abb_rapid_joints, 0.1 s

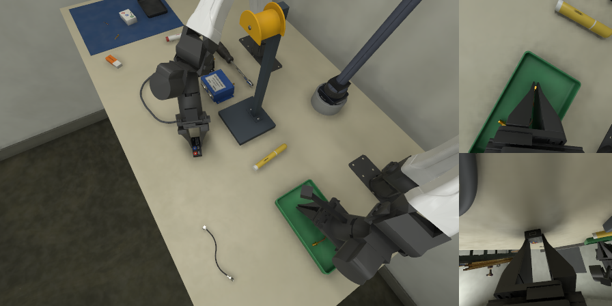R joints 23 23 109 14 60 -37, 444 -70 14, 24 65 -72, -94 35 0, 24. L joints -11 -4 141 41 64 99, 302 229 22, 11 -43 -90, -94 -32 4, 4. Camera 548 231 589, -27 -35 -90, -86 52 5
T_ROB_R: MoveAbsJ [23.0,22.6,109.5,14.5,60.1,-37.2], vmax, fine, tool0;
T_ROB_R: g_MoveTo 24.4;
T_ROB_L: MoveAbsJ [-10.5,-4.2,141.3,41.1,64.0,99.4], vmax, fine, tool0;
T_ROB_L: g_MoveTo 4.5;

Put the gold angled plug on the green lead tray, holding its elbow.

T_ROB_R: g_MoveTo 37.4;
T_ROB_L: g_MoveTo 0.0;
